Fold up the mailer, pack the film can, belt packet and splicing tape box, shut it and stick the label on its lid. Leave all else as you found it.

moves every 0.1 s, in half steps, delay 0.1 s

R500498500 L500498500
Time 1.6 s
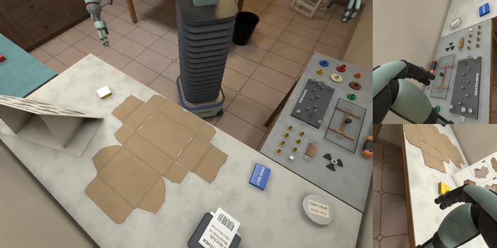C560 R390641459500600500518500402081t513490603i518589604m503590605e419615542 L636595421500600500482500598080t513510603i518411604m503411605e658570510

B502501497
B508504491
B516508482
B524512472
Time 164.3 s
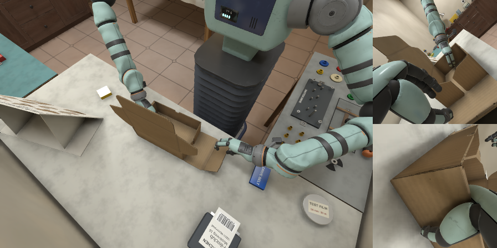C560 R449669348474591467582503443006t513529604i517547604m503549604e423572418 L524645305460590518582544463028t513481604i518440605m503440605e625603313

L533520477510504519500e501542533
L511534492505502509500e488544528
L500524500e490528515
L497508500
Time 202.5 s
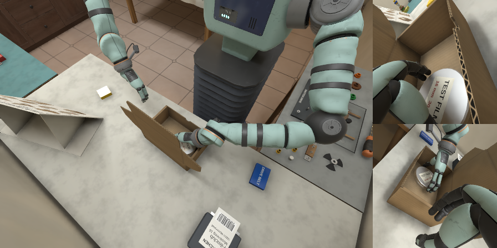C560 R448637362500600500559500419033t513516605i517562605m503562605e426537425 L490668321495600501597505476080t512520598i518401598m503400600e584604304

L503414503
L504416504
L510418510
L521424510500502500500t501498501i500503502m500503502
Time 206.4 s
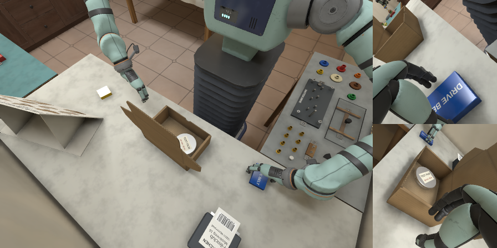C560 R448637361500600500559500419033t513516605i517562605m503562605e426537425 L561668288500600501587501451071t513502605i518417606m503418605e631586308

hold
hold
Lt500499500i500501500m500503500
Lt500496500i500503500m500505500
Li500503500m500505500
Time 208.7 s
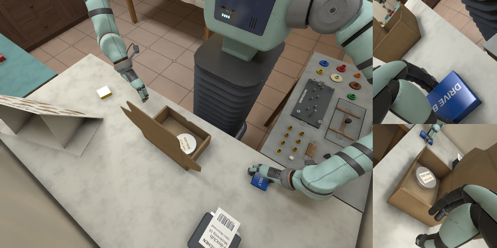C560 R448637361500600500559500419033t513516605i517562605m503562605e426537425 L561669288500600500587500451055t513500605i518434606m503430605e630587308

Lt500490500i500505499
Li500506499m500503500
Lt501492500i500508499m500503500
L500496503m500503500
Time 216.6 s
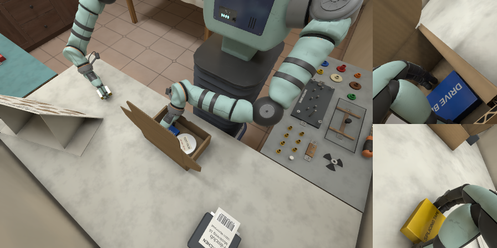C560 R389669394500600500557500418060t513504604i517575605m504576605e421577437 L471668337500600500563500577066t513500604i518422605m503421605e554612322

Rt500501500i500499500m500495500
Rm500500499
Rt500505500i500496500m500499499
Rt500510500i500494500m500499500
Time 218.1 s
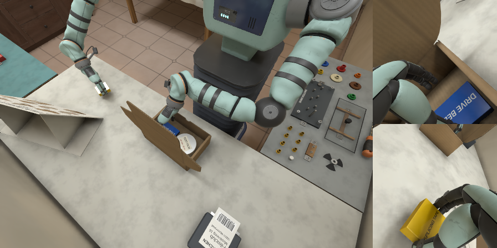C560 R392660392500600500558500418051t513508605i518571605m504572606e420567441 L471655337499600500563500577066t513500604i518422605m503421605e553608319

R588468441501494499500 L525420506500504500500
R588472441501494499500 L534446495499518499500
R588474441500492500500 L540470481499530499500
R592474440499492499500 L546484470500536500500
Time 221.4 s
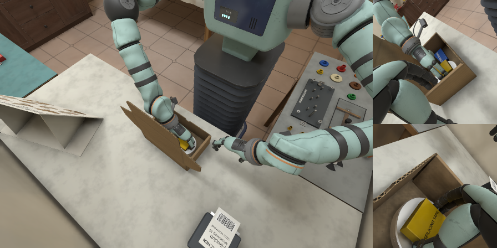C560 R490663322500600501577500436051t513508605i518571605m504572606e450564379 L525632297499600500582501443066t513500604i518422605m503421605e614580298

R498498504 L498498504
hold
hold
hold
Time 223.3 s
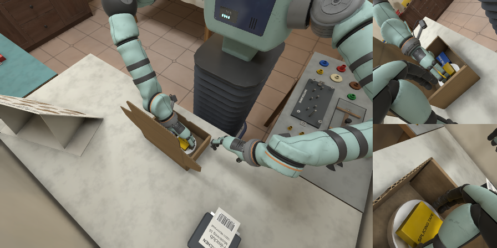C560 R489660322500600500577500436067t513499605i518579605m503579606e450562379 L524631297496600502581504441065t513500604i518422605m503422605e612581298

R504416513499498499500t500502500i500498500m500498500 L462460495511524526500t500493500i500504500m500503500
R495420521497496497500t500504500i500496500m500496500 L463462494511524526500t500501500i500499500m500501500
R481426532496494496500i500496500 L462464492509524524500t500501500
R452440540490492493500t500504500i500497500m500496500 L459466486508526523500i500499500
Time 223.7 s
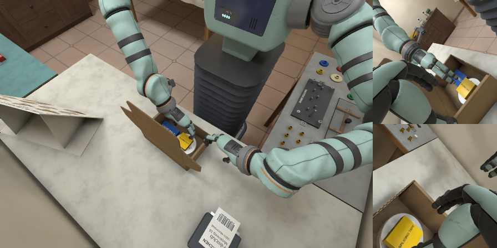C560 R489640325501600499578499438063t513502605i518577605m504577606e448545383 L514621295477596514563525427054t513493605i518427605m503426605e605584297

R425452544486488488500t500509500i500494500m500497499 L455472479507526521500
R413460545486486488500t500501500i500499500m500499500 L447484471502526517500e404512501
R411462546486486488500t500507500i500495500m500497500 L447498468501528513500e387512509
R411462546485486487500t500497500i500502500m500501500 L459514489501526507500e399516516
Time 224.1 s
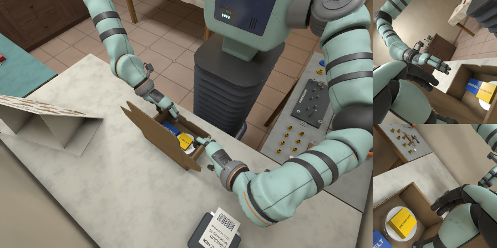C560 R473630334509599489583486446054t513507605i518573606m504574605e434543401 L503617289467591524542537417057t513495605i518426605m503426605e589587297

R414462546485486487500 L474528514501520501500e429520518
R416462545486486488500m500501500 L484534524501518499500e444520520
R418462542486486488500 L490532527501516499500e450518520
R419466525485482490500 L493520518500510500500
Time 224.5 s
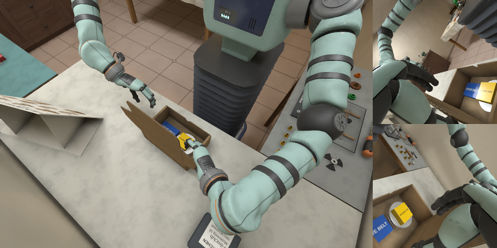C560 R454622343520596479586473457057t513505605i518574606m504574605e424547420 L497624292470590532527540412057t513495605i518426605m503426605e572591300

R425474503485478490500
R445488475487476493500 L503498500500500500500
R470500454489474497500
R499516459494476497500
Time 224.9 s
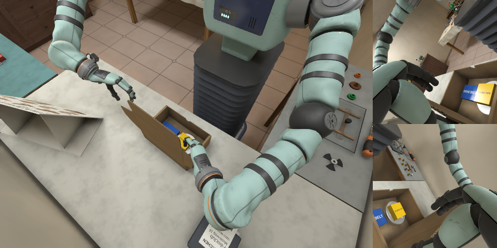C560 R441617343529592473589463473057t513505605i518574606m504574605e423553421 L496625293471590533524540412057t513496605i518426605m503426605e568593302

R522528476500480497500 L504498502
R530532488500482497500
R530530494500484497500
R518518496500490500500
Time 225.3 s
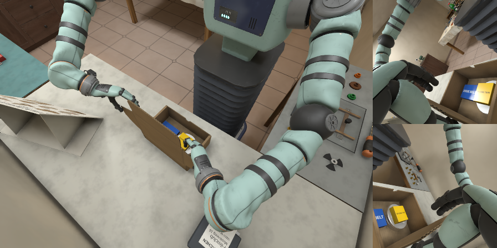C560 R444624336537590477591460491057t513505605i518574606m504574605e427561408 L496626293470590533524540412057t513496605i518426605m503426605e568593302

hold
hold
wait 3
R504498502 L503496503
R506498503 L504496502
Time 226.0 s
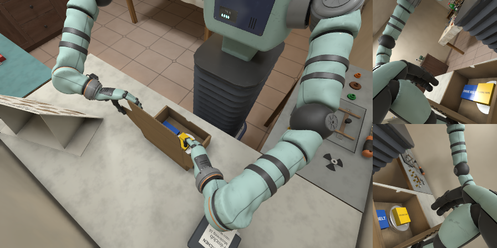C560 R445626335538590478591460493057t513505605i518574606m504574605e428563405 L496626293471590533524540412057t513496605i518426605m503426605e568593302

hold
hold
hold
R500494500499514496500 L501494501504486502500
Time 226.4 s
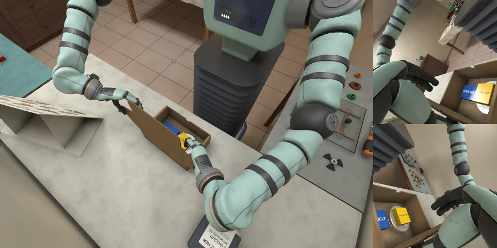C560 R445626335537590478591460493057t513504605i518574606m504574605e428563406 L496626293471590533524540412057t513496605i518426605m503426605e569593302

R501492499500528492500 L499492501508472500500e528532506
R504492504502534490500 L503494506508466500500e538542511
R508494509502534490500 L507496510508466500500
R511494512502534493500 L510496513508466500500
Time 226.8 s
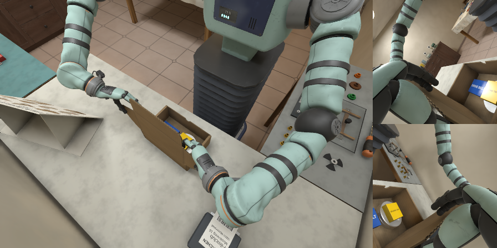C560 R445625335537588471586455475057t513504605i518574605m504574605e425563412 L496625293464588531542545421057t513496605i518426605m503426605e575599303

R511496512502534493500 L510498513508466500500
R513496510503534492500t501503500i500498500m500499500 L508498511508466500500
R511496509503534492500t501508500i500495500m500497500 L507496513508466500500
R511496509502534493500t502514500i500491500m500495500 L507496513508466500500
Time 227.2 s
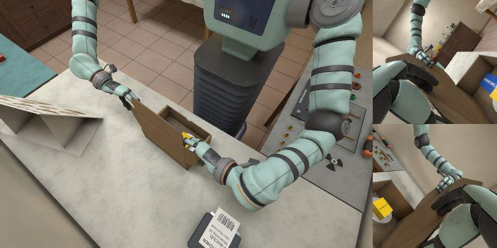C560 R447625337534587464575452455058t511504605i518574605m504574605e422561423 L497625295458587526558548435057t511496604i518426605m504426605e587606306

R514496509502534493500i500493500 L505496514508466500500t503499500
R515494507502534493500t502507500i500498500m499498500 L504496516507466499500
R514494506503534494500t502501500i500503500 L504494516507466499500t504499500
R514494503503534494500t502498500i500504500m499501500 L504494516507466499500m499500501
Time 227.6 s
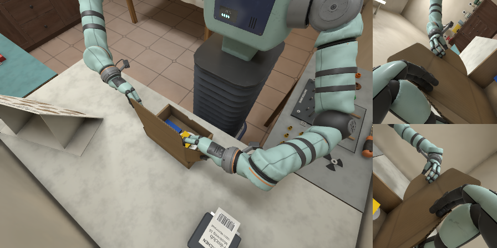C560 R450625338529586458559449437044t511512605i518566606m504571606e420561432 L498624297453586519574550455057t511496604i518426605m504426605e597611310

R514494503504534493500t502498500i500504500 L503496514509466497500m499499501
R515494505504534493500t502498500i500503500m499502500 L501496516507466496500
R515494505504532496500t503506499i500494499m499495499 L501494516506470497500t503496500i500502500m499503500
R514496506500516497500t504518497i500486498m499491498 L504496516501484501500t502494500i500505500m500505499
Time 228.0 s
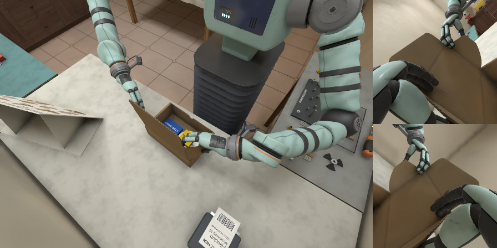C560 R452624338521586454538450422048t510509605i518571606m504571606e420565439 L498624300451586511584550478057t511496604i518426605m504426606e605614313

R513498507497500500500t505531492i500477496m500487497 L505498514498500504500t501494500m500505499
R511500506496494501500t506538487i499476494m500485497 L504500513500506506500i500505500m500505500
R513500505493492501500t505532487i499480494m500486497 L501500513500508506500t501494500i500505500m500505500
R513500502493492501500t504522491i499486495m500485497 L501500513498508504500i500505500m500505500
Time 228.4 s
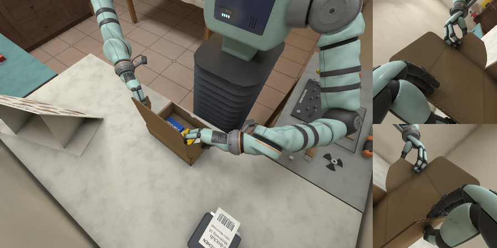C560 R455624339519586452534449421012t512531601i517550602m504560603e420568442 L499624303449585509583552482050t511494604i518431605m504432605e607615315

R511500500494492500500i500487495m500485496 L500500511498508504500t502494500i500505500m500505500
R511500500494492500500t504517492i500485494m500486496 L497498511497508506500i500505500m500505500
R510502499496494501500t504519490i500483492m500486495 L496500510497508506500t502499500i500505500m500505500
R510502496496494501500t504521489i499483491 L494500508498508504500i500505500m500505500
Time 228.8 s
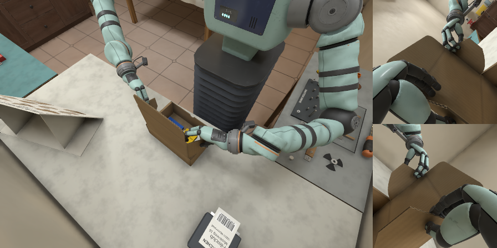C560 R457624340522584450539445426000t512537600i518546602m503552604e420570442 L498624305446584511580555476042t511492604i518437605m504438605e607616316

R509504495494492500500t504522489i498482491m501488496 L493500510498508504500i500506500m500505500
R510504493494492500500 L493502510498508504500i500505500m500505500
R510504493496494501500i499480489 L491502508498508504500i500506500m500505500
R509504495497496500500 L494500506i500506500m500505500
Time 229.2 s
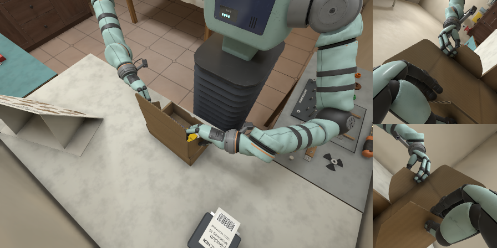C560 R459624339524582448544443431000t514537600i518547604m504548604e420572441 L497625307444582514576557470037t512494604i518444605m504444605e605618316

Li500506500m500505500
Rt502521489i499478488 Li500506500m500505500
Li500506500m500505500
Li500506500m500505500
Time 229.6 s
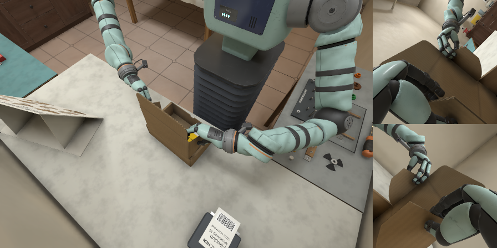C560 R459624338525581447544442432000t513537600i518547604m504548604e420573440 L496625308444581514576558469032t512494604i518450606m504449605e604618317

Li500506500m500505500
Li500505500m500505500
Lt501492500i500504498m500501499
Rt502520489i500478487 Lt501488500i500505498m500501499
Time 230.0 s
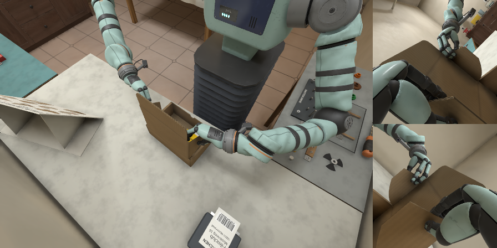C560 R459624338525581447544442431000t513537601i517547604m504548604e420573440 L496625308444581514576558469025t512494604i518457606m504456605e604618317

Lt501487500i500504498m500501499
hold
Lt500490499i499503499m500503499
Lt500491499i499503500m500503500
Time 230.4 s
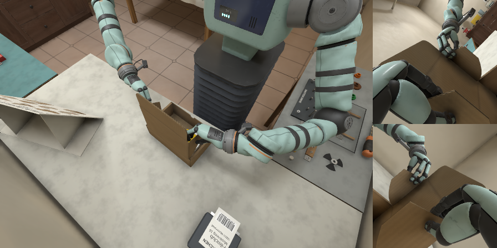C560 R459624338525581447544442431000t513537601i517547604m504548604e420573440 L496625308444581514576558469015t513487605i518461604m504457604e604618317

Rt501519490i499477486 Lt500491499m500503500
Li500503499
Lt500492499i500503499m500503500
Lt500492499
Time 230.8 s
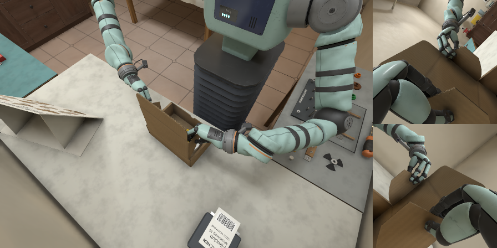C560 R459624338525581447544442431000t513537601i518546604m504548604e420573440 L496625308444581514576558469008t513484604i517464603m504460604e604618317

hold
R504504502499500501500 L504498502499502501500t501490499i500503499m500503500
R505506514496500504500 L510500504496506504500t501488498i500504498m500504499
R508510523493500507500 L515502510493508507500t501486498
R512510524488496511500 L515504516488508511500t502485498i499505498
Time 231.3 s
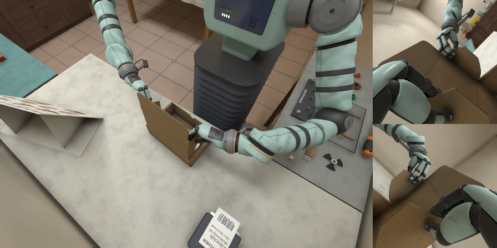C560 R460625339524581446545442432000t513538601i518546604m504548604e420574442 L497625308443581514574558467006t512483604i518465603m504463604e604619317

R515514524484494515500t501518491 L517508520483508514500t503484497m500503498
R521518525481490518500 L519512526477510516500i498505497
R522522526480488522500 L522516529476510518500t503483496i497507496m501504498
R522526526477490525500 L522520529474512519500t504481495i497507496
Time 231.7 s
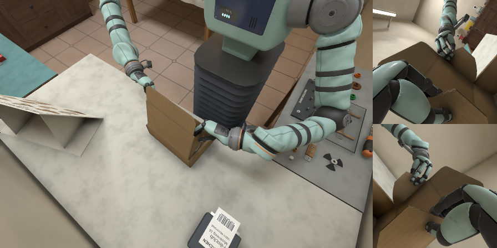C560 R462626344518578440552440439000t511537601i518545603m504549605e422580449 L500627311437578509568560457004t511482605i519465603m503464604e608623323

R521528524477490525500 L521522527473512521500
R519532523478490524500 L519524526473512518500t505479494i498507496m500503498
R521534522478490526500 L518526524473512518500
R518536519478490526500 L516528523473510518500t504478494i498509495m500504498
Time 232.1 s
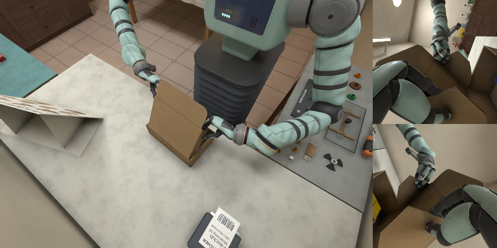C560 R467631350509568427569443456000t511537601i518546603m504549604e426590456 L505633317427568498554557438002t512481604i518466602m504465604e612628332

R518538516478492526500 L517530520471508519500
R517542515477496525500 L515532519473504521500t505476493i498511494
R515544513475498524500t503517492i498478486m500490495 L512534516474502522500
R512544513474500522500 L511536514475502524500t505474491i498512493m500504497
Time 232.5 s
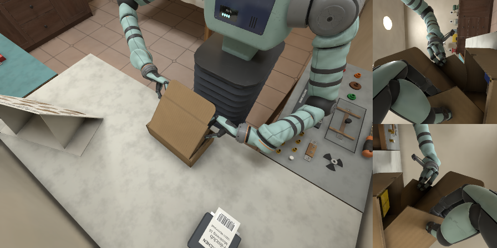C560 R470637353502557418581450468000t511537601i518546603m504549604e432600462 L508639320419557489545549425002t512480604i517465603m504466604e614634344

R510542510476500521500 L510536513477502522500i497514492
R507538507480500519500 L507530510480502519500t506472490i497514491
R504528504486500514500t502511495i499486492m501494497 L504520507486502514500t504483495i498509495m500503498
R501514501493500507500t500502499i500497499m500499499 L503508503t501497500i500502499m500501500
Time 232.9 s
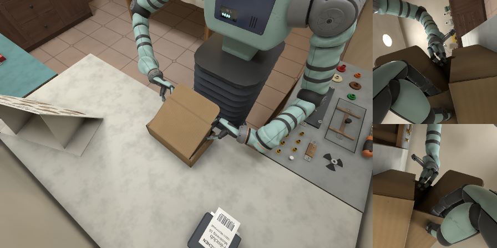C560 R472646356494538408589460477000t511537601i518545603m503548604e442612468 L510647323410538479537540416002t511480604i517465603m504466604e613638356

R497504500t500499500i500501500m500501500 L503498500t500501500i500499501m500499500
Rt500498500i501501500m500501500 Lt501501500i500498501
R499500501t500497501i501501500m500501500 L503496500500502500500t501501500i500498501m500498500
R497498503t500497501i500501500m500502500 L504496499t501501500i500498501m500497500
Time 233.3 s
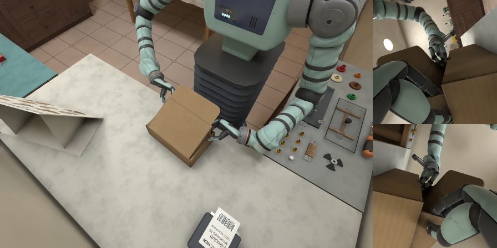C560 R472648356493535407590461479001t510536601i518548604m503551605e444614469 L510648323409535478535539415006t511483605i518463604m504465604e613638357

R496496504t501489502i500508500m500507500 L504496499t501504500i501487502m501488501
Rt502483503i500516501m500513500 L504496499t501508500i501477500m500481502
R504492510t502484502i500517500m500514499 L510492504t501509499i500474499m500479501
R516484523t502489502i500509501m500508500 L521482519t501505500i499482499m499486500
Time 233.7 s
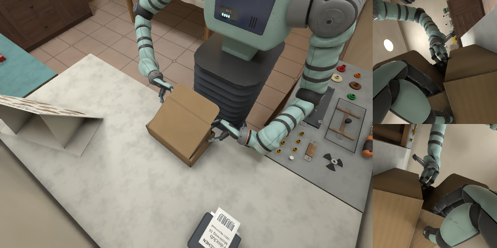C560 R471647356493535407590461478017t511527603i518556604m503558605e443613469 L511648322409535479535539415019t512486605i519453605m505455605e613638356

R528476535t501495501i500500501m500500501 L529474530t501496500i499498500m499494500
R530472537t501492501i500502501m500502501 L533474535t500499500i499499501m499493500
R516470540503500497500t500488500i500508500m500508500 L539472521503500497500t500505500i500494501m500489500
R483468546514500489500t500484500i500514500m500514500 L550468491513502490500t500513500i500486500m500484500
